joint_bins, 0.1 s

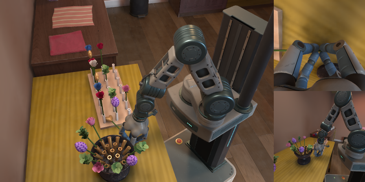R joints -65 99 22 138 -1 8 -85, 398 -26 823, 19 -11 -98, 63 78 3, 8, tips 0 -14 157, 15 0 157, 0 13 157, -14 0 156. Torso joints 595. Base. Camera 771 571 1847, -39 -58 -71, -83 56 0

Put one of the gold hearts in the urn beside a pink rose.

124 130 128 129 128 127 127 0 128 128 128 128 128 128 128 128 128 128 128 128 128 128 128 128
